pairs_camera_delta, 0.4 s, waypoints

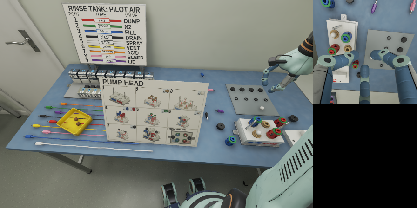R 456 -71 520, -3 59 81, 46 -71 54, 25, tips 0 -21 147, 18 10 147, -18 10 147. Base. Head -10 53. Camera 610, 0 -60 -80

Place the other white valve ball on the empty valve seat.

position x=+113 y=+12 z=+105 rotation rx=-0.3 ry=+1.1 rz=-0.9 grip=-1 thumb thumb_x=+0 thumb_y=+0 thumb_z=+0 index index_x=+0 index_y=+0 index_z=+0 middle middle_x=+0 middle_y=+0 middle_z=+0 | base forward=+0 left=+0 turn_left=+0.0
